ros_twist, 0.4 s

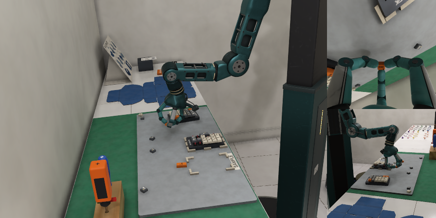R 352 284 58, 23 30 -93, 27 90 36, 17, tips 0 -17 136, 14 8 137, -15 8 136. Base. Camera -482 1188 663, 63 -67 -39, -75 -65 -9

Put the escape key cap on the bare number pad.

twist: {linear: {x: -0.095, y: 0.017, z: 0.013}, angular: {x: 0.41, y: 0.41, z: -1.73}}
gripper: {position: 0.002}
thumb: {thumb_x: 0.000, thumb_y: 0.000, thumb_z: 0.000}
index: {index_x: 0.000, index_y: 0.000, index_z: 0.000}
middle: {middle_x: 0.000, middle_y: 0.000, middle_z: 0.000}
cmd_vel: {linear: {x: 0.000, y: 0.000}, angular: {z: 0.000}}
